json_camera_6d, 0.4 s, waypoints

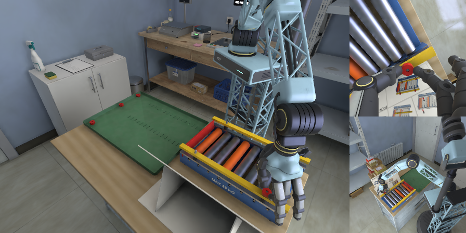R 304 236 650, 1 83 56, 25 54 -80, 22, tips 0 -24 175, 30 94 176, 0 22 178, -30 94 176. Base. Camera 715, 0 -80 -60
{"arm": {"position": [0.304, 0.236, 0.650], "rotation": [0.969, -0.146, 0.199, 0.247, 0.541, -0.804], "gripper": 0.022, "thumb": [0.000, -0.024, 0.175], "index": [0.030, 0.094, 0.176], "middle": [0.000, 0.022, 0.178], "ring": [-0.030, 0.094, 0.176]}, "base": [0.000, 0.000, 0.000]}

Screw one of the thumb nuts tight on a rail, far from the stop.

{"arm": {"position": [0.301, 0.236, 0.650], "rotation": [0.870, 0.302, -0.391, -0.493, 0.480, -0.726], "gripper": 0.007, "thumb": [0.000, -0.016, 0.172], "index": [0.030, 0.094, 0.176], "middle": [0.000, 0.009, 0.174], "ring": [-0.030, 0.094, 0.176]}, "base": [0.000, 0.000, -0.001]}
